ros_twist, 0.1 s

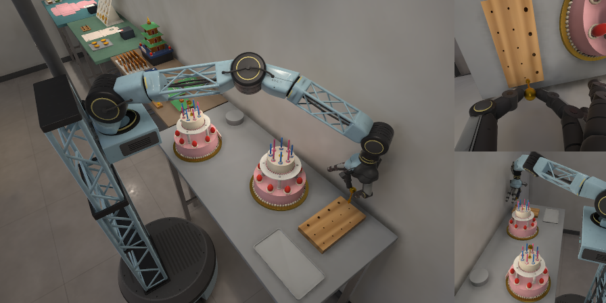R 740 -587 155, 2 8 -100, 17 98 8, 21, tips 0 -24 176, 30 113 166, 0 21 178, -30 113 167. Camera 20 -992 1075, 32 65 -69, 86 -50 -8

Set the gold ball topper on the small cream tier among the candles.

twist: {linear: {x: -0.075, y: 0.130, z: 0.196}, angular: {x: 0.00, y: -0.03, z: -0.09}}
gripper: {position: 0.006}
thumb: {thumb_x: 0.000, thumb_y: 0.000, thumb_z: 0.000}
index: {index_x: 0.000, index_y: 0.000, index_z: 0.000}
middle: {middle_x: 0.000, middle_y: 0.000, middle_z: 0.000}
ring: {ring_x: 0.000, ring_y: 0.012, ring_z: -0.004}
